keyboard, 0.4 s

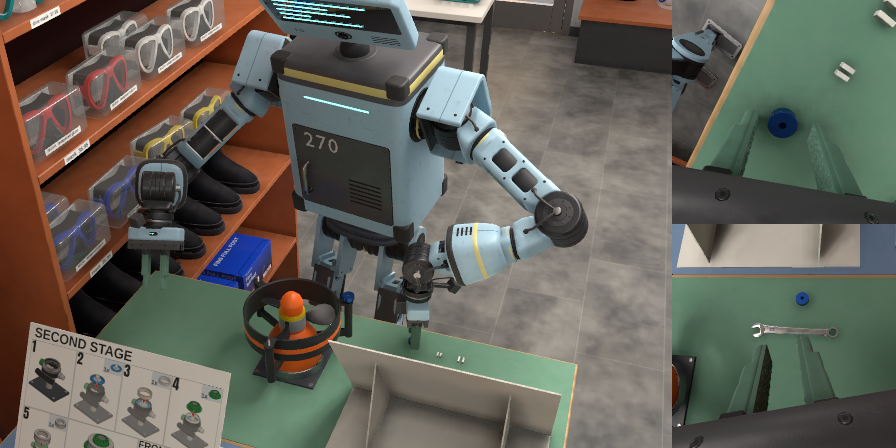R -400 1059 1357, -4 81 -59, -100 0 7, 24. L 168 1233 1378, -1 100 0, -2 0 -100, 46. Base. Camera 1259, 0 56 83, 100 1 0

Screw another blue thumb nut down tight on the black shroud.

L> f10
